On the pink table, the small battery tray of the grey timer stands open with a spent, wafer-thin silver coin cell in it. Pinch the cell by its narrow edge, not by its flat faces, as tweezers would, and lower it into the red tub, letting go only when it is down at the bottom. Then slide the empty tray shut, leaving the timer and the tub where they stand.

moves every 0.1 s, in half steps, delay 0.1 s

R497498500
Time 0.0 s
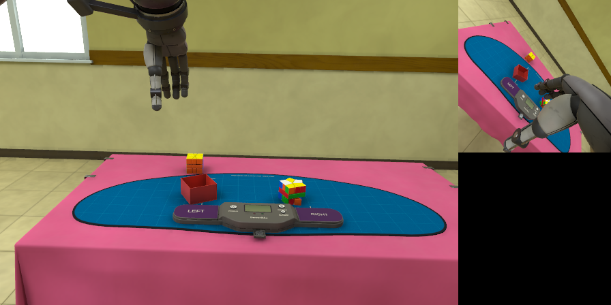C519 R478524377500600500504500600081t513490603i518589604m503590605r489590602e413483382

Rm500499500
Ri498500500m500484499r500491501
Ri496500500m500463488r500464495
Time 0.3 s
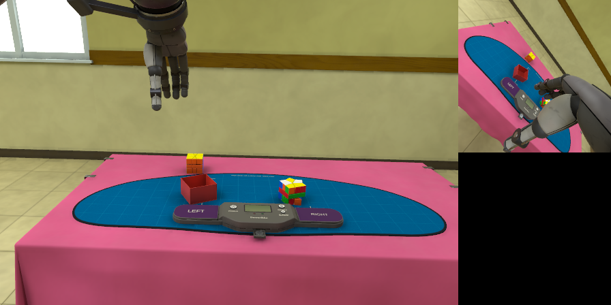C519 R478524377500600500504500600081t513490603i518589604m503589605r489590602e413483382

Ri496500500m501453468r502447473
Ri497500500m502465463r502457456
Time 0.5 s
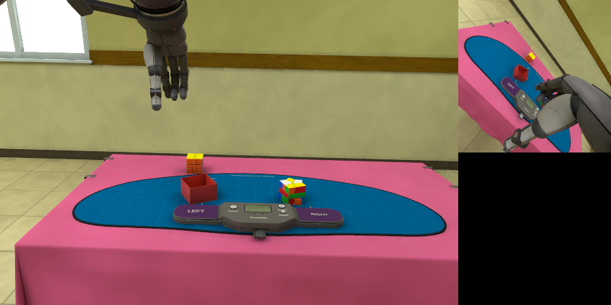C519 R478524377500600500504500600073t513490603i515589604m503561599r489565601e413483382

Rr502481464
Rr501496481
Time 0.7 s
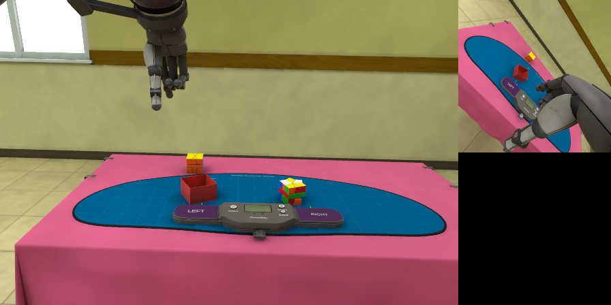C519 R478524377500600500504500600061t513490603i513589604m505538572r491534569e413483382

Rm500499494
Rm500500496r500500495
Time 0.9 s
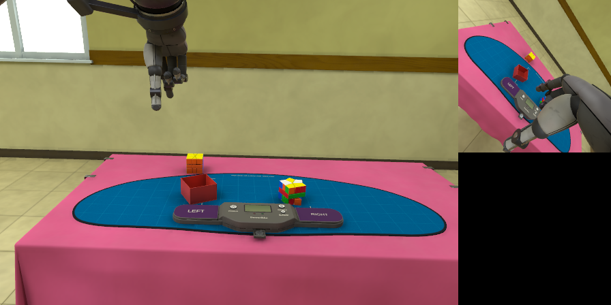C519 R478524377500600500504500600060t513489603i513589604m505536567r491534560e413483382

Re495488488
Re486470467
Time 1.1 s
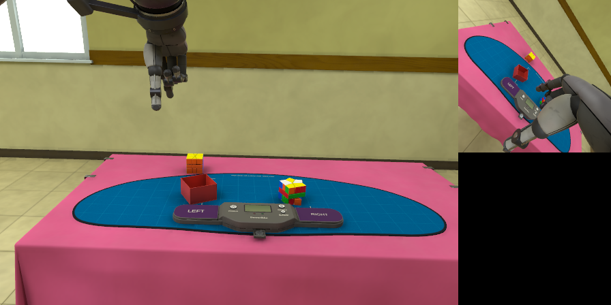C519 R478524377500600500504500600060t513489603i513589604m505536563r492533557e413483382

Re481454448
Re480446435
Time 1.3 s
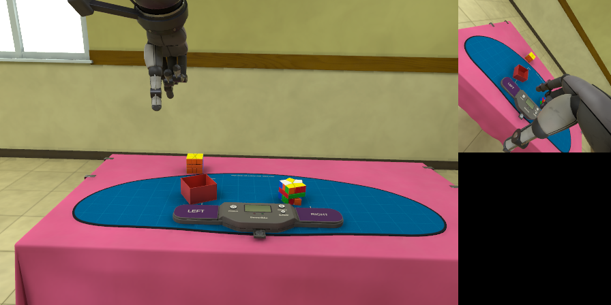C519 R478524377500600500504500600061t513489603i513589604m505536563r491534555e412481380

Re482446428
R500500500t500504501i500497501e486452430
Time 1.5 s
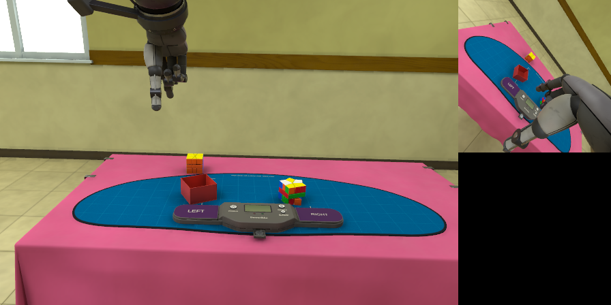C519 R478524377500600500504500600061t513489603i513589604m505536563r491534555e411477375

R510504505499502496500t500509500i500490499e496470453
R523510514498504491500t500511496i500489497
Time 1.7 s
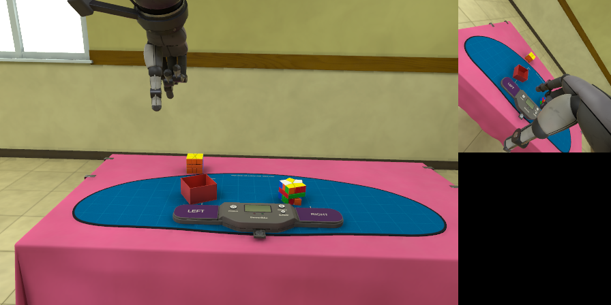C519 R478524377500600500504500600057t513492604i513587605m505536563r491534555e409472369

R548522527498508486500t500513490i500487488
R571534541498512483500t500512487i500489487
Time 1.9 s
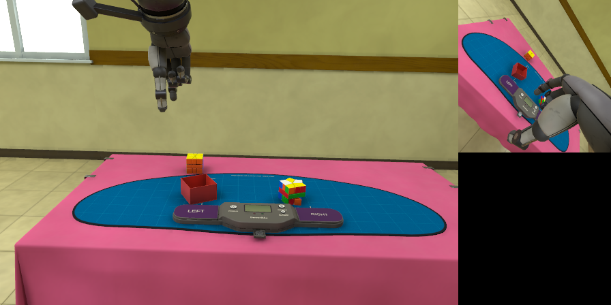C519 R481525378502600499505500600044t513500602i513577602m505536563r491534555e410471367

R590546554499518477500t500512490i500490491
R603554562500522476500t501511495i501490497
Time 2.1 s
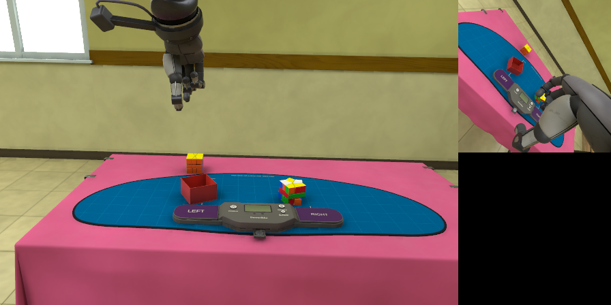C519 R487528382507600499508501600032t513508594i513569593m505536563r491534555e412471369

R606558569503524473500t501510498i501489500
R605562573507528475500t501507500i501497500
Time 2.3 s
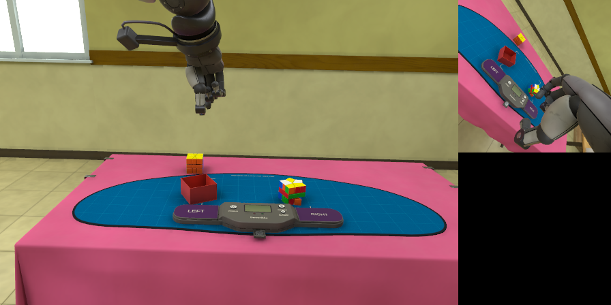C519 R494531386512599498513501599024t513513591i513565592m505536563r491534555e417474373

R600566574509532476500t500507498i501495497m500500498r500500499
R597568574513536478500t500501500i500496500m500500499r500501500
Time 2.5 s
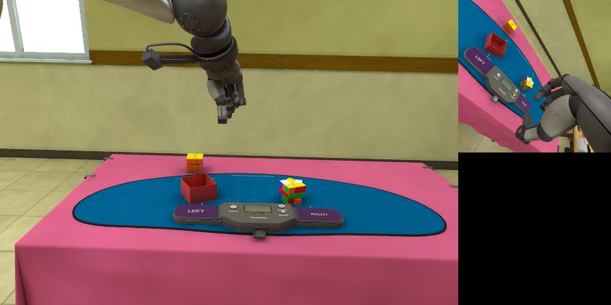C519 R505538393520598498522497598016t514519591i514560592m505536563r491534555e421477377

R591572572515540481500t500501500i500497500
R585574569518542484500t500504499i501491498m500500499r500500499
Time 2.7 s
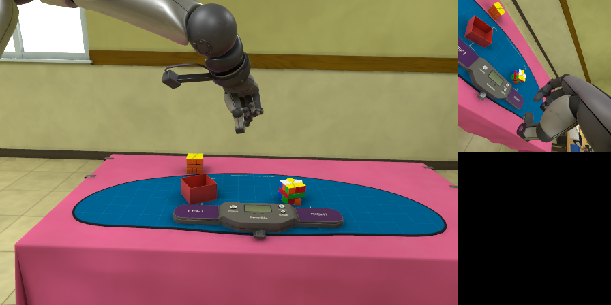C519 R513543399526597499531493595012t514521590i514557591m505536562r491534555e425481381

R573576561519544488500t500503500i500499500m500500501r500499500
R562574555519546491500t501505498i501495498m500500499r500500499
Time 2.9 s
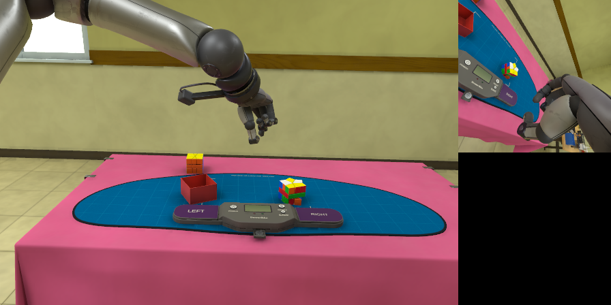C519 R520549405529596500542487590008t514523590i515553590m505536561r491534555e429486385

R548574545519548497500t500500501i499503502m500500501r500500501
R539572538518548500500t500499501
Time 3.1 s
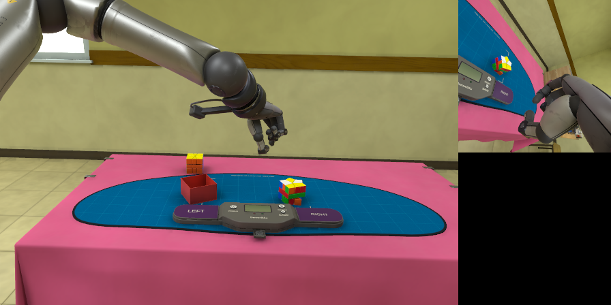C519 R526556410531595501553481583006t514525589i515552590m505536561r491534555e432490388

R529572530517548504500
R521570524515548505500i500501500
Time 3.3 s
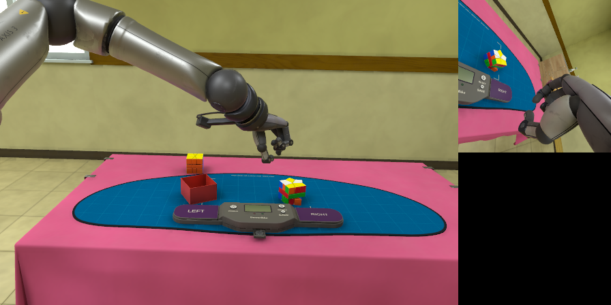C519 R529562413531595502564478574008t514524590i515555592m505536562r491534555e434495391

R512570519515548508500
R503570513514548509500
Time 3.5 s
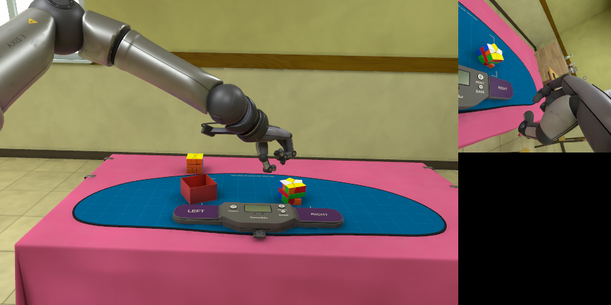C519 R530566414530595502571477566009t514524591i514555592m505536562r491534555e435499392

R497568508512546513500
R491568505510546515500
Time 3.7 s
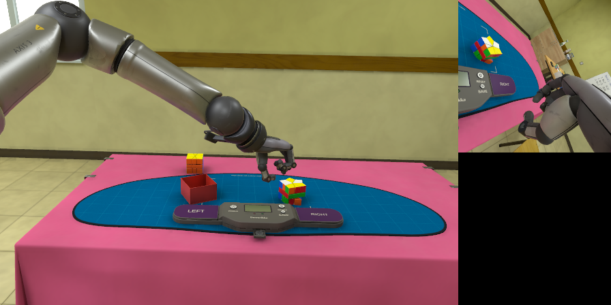C519 R531572416527596502580476555009t514524591i515555591m505536562r491534555e436501393

R483566502509546516500
R477566501507546517500
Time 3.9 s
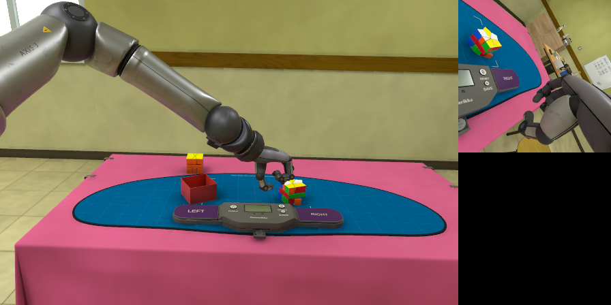C519 R531578416523597501588478543009t514524591i515555591m505536562r491534555e439501393

R470564500506544522500
R465562499504544523500
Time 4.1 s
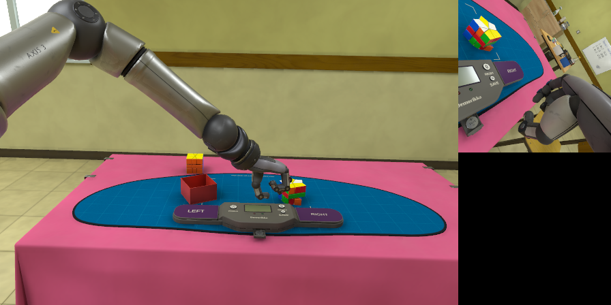C519 R528586416518598500595483527009t514524591i515555591m505536562r491534555e442500391

R462556499504540523500
R459550499503536521500e551500476
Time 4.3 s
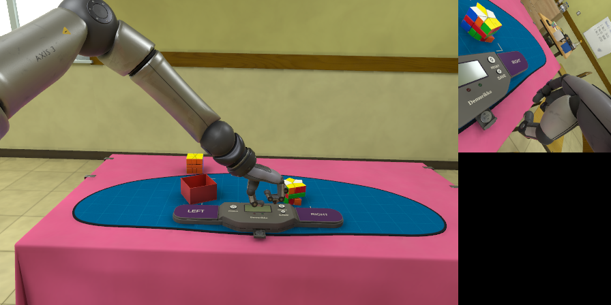C519 R526591416511599500598489515009t514524591i515555591m505536562r491534555e448499389

R463538498502528517500
R472528498501520513500
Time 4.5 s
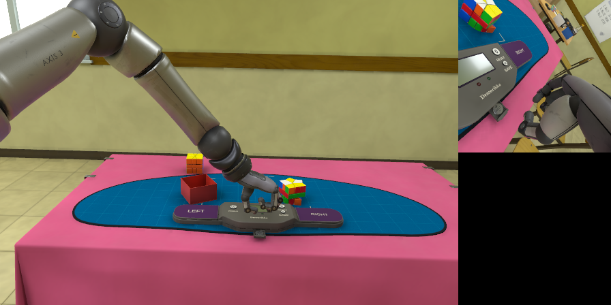C519 R522595416505600500600495505009t514524591i515555591m505536562r491534555e451499387

R483514499499512508500
hold
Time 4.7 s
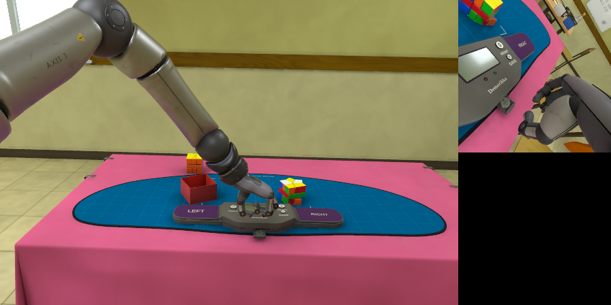C519 R520598416501600500600499499009t514524591i515555591m505536562r491534555e454499386

hold
hold
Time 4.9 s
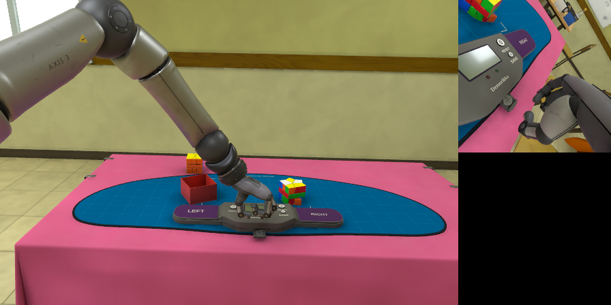C519 R519598416500600500600500498009t514524591i515555591m505536562r491534555e455499385

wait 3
R497496497
hold
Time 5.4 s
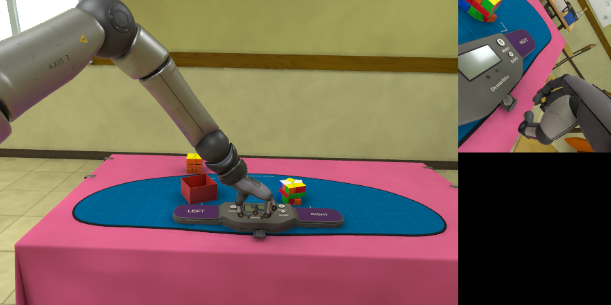C519 R519598416500600500600500498009t514524591i515555591m505536562r491534555e455499385

hold
hold
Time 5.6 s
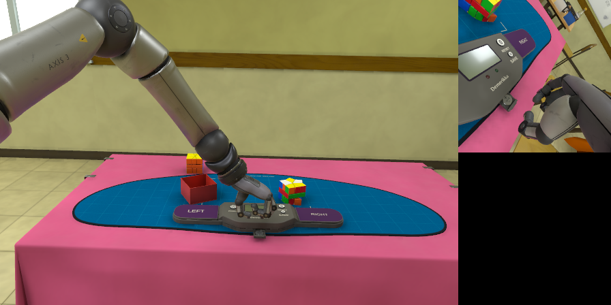C519 R519598416500600500600500498009t514524591i515555591m505536562r491534555e455499385

R499498499
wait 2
R504508504
R509518513
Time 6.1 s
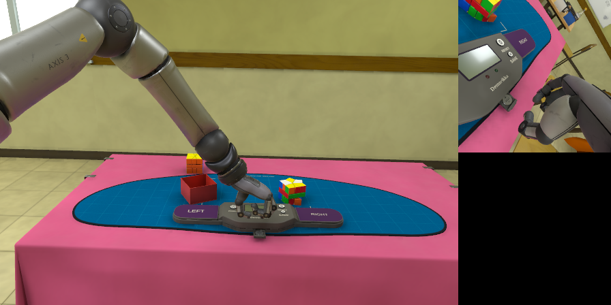C519 R519598416500600500600500498009t514524591i515555591m505536562r491534555e455499385

R514534522
R517544525501500499500
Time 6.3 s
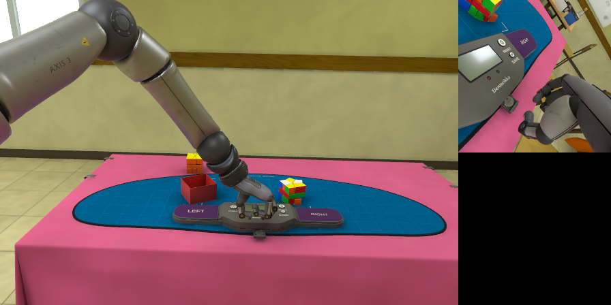C519 R520600417500600500600500498009t514524591i515555591m505536562r491534555e456500385

R514548522
R508546515
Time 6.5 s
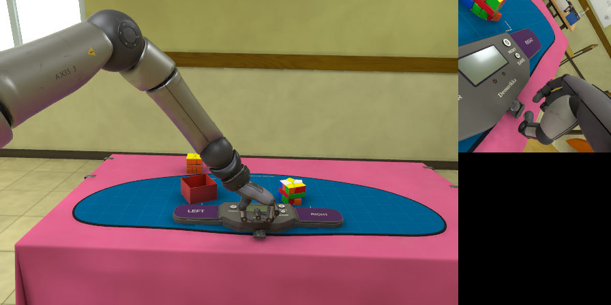C519 R522604420500600500600500498009t514524591i515555591m505536562r491534555e458504386

R504536507
R500528503
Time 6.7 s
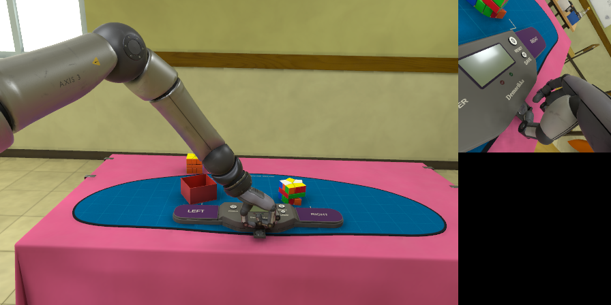C519 R523608421500600500600500498009t514524591i515555591m505536562r491534555e458508387

R499520499
R499516499
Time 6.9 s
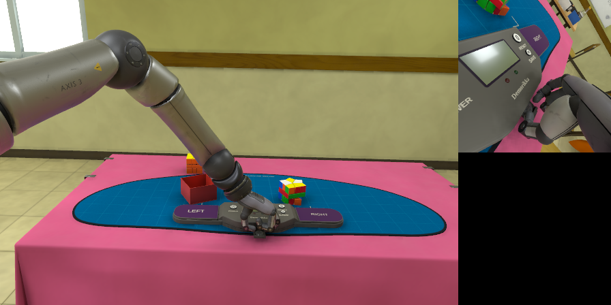C519 R523610421500600500600500498009t514524591i515555591m505536562r491534555e459511388

R499510499
hold
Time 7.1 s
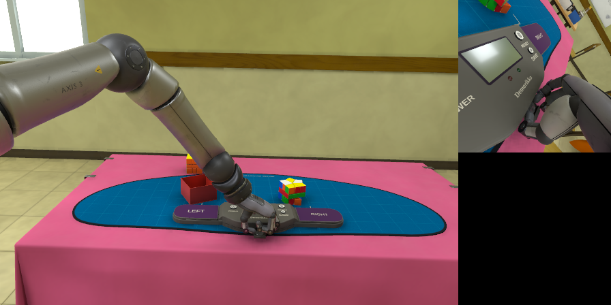C519 R523611421500600500600500498009t514524591i515555591m505536562r491534555e459513388

hold
hold
Rt500505500i500496501
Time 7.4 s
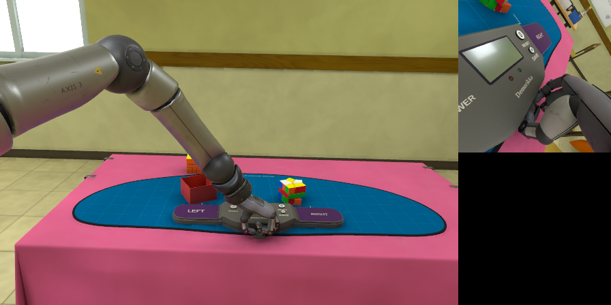C519 R523612421501600500600499498009t514524590i515555591m505536562r491534555e459513389

hold
Ri500496501
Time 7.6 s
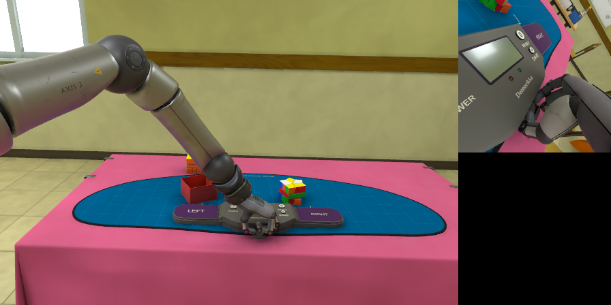C519 R523611421501600500600499498006t514526590i515553591m505536562r491534555e459513389

Rt500500499i500499499
Rt501502498i501497498m500500498r500500498
Rt501503498m500500497
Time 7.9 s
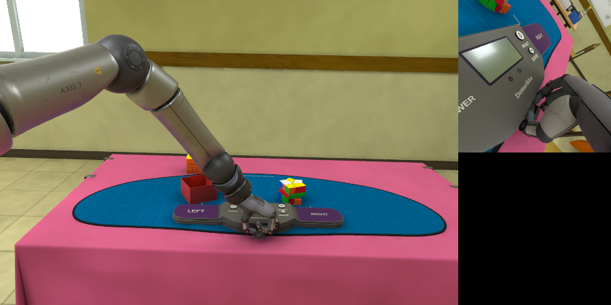C519 R523611421501600500600499498006t514526591i515553592m505536562r491534555e459513389

Rr500500497
Rm500500497
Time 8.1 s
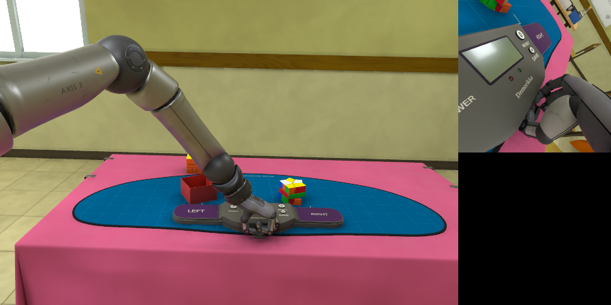C519 R523612421501600500600499498007t514526590i515553591m505536560r491534553e459513389

Rr500500498
hold
Rm500500497r500500498
hold
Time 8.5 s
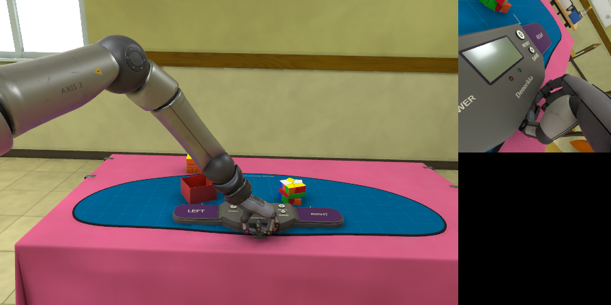C519 R523612421501600500600499498007t514526590i515553591m505536558r491534552e459513389

Rr500500498
R497494497
R497486497m500501499r500501498
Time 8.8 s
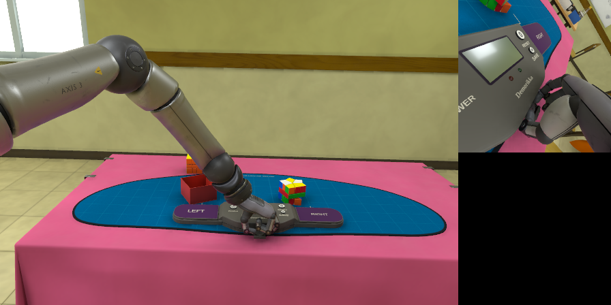C519 R523612421501600500600499498007t514526590i515553591m505536555r491534550e459513389

R497476497
R497468497
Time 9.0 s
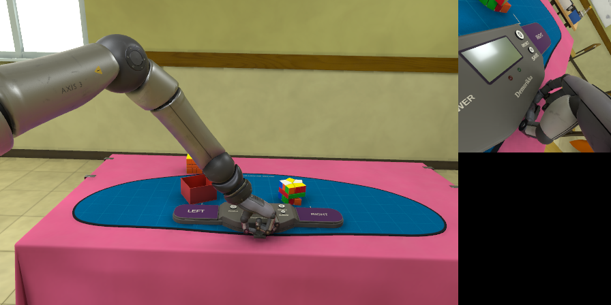C519 R523611421500600500600500498007t514526590i515553591m505537555r491534549e459512388

R497456497500496500500
R497442497500492500500
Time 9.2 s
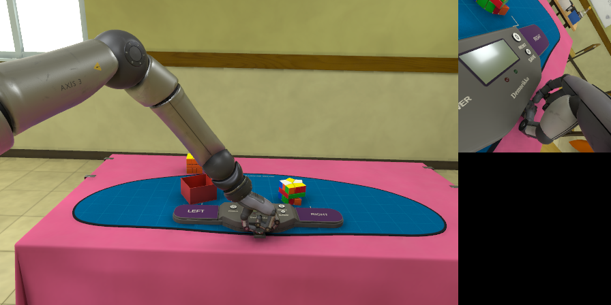C519 R523609421500600500600500498007t515526590i515553591m505537554r491535548e458511388

R494432502500480500500
R488426511500468500500e502434466
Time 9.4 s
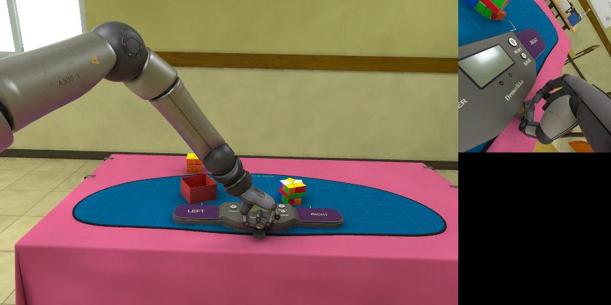C519 R523605421500600500600500499007t515526590i515553591m505537554r491535548e458507387

R479432524500456500500
R468442536500452500500
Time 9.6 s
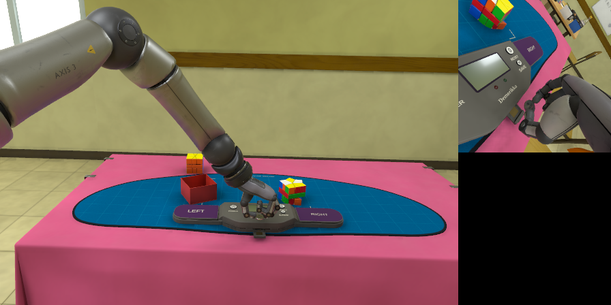C519 R522599421500600500600500507007t515526590i515553591m505537554r491535548e458502385

R456460553500450500500
R445474565500450500500
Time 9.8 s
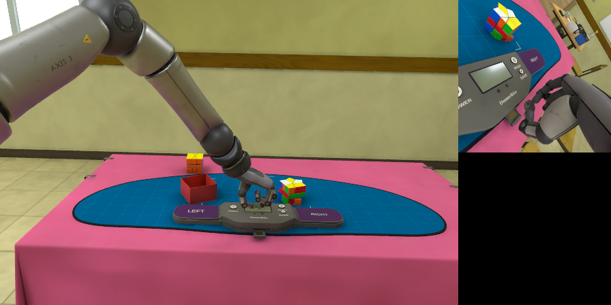C519 R520594424500600500598500520007t515526590i515553591m505537554r491535548e458497382

R439486576500450500500
R434492580500450500500
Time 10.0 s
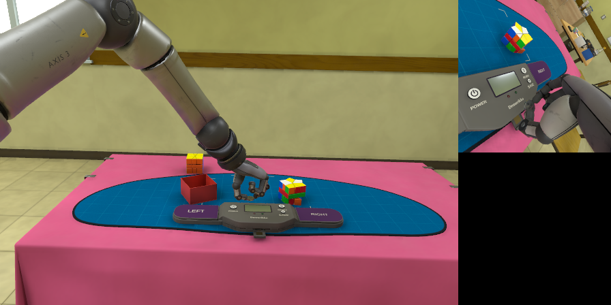C519 R516592429500600500594500534007t515526590i515553591m505537554r491535548e457495382

R434496582500450500500
R434498582500450500500
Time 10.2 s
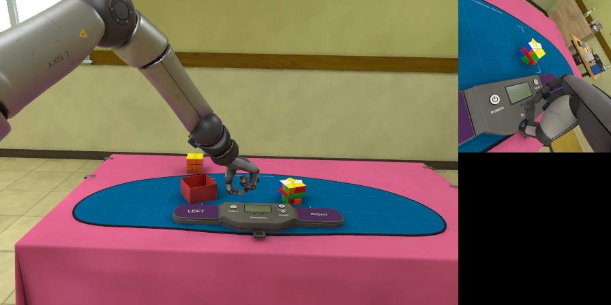C519 R511591435500600500588500547007t515526590i515553591m505537554r491535548e456495382

R433498584501450501500
R433498584503448500500
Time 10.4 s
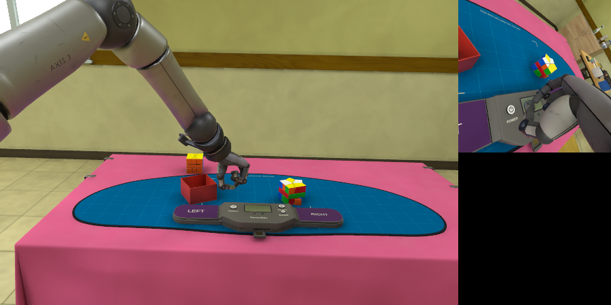C519 R507591441500600500583500556007t515526590i515553591m505537554r491535548e457496382

R433498584503448500500
R433496584501450499500
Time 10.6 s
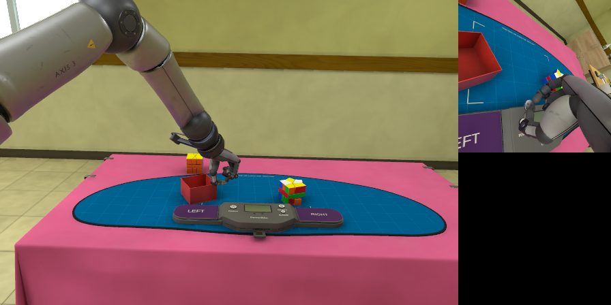C519 R500591449500600500571500570007t515526590i515553591m505537554r491535548e459498382

R433498581500450500500
R437500577500452500500
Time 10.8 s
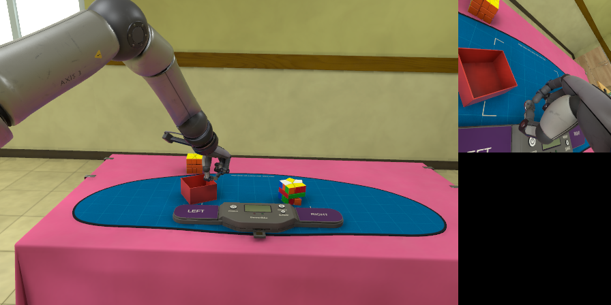C519 R496591455500600500563500578007t515526590i515553591m505537554r491535548e462501382

R448510565500456500500
R460516551503462500500
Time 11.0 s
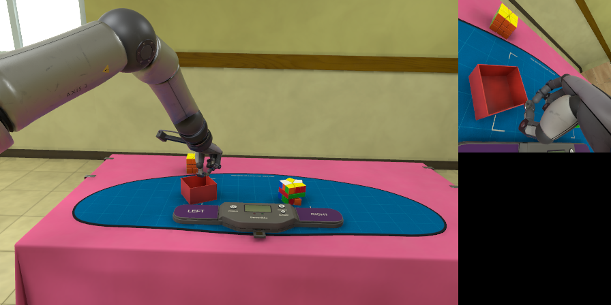C519 R489592463500600500548500587007t515526590i515553591m505537554r491535548e464505382

R470522535503472500500
R479522524503478500500
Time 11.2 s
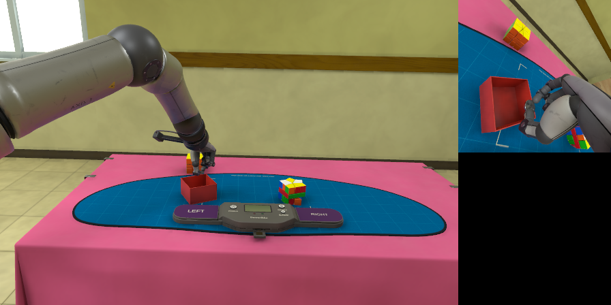C519 R485593468500600500538500593007t515526590i515553591m505537554r491535548e466511382

hold
hold
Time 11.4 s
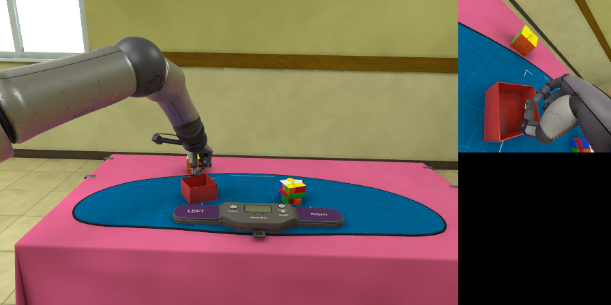C519 R483595470500600500531500595007t515526590i515553591m505537554r491535548e467514383

R497500500
hold
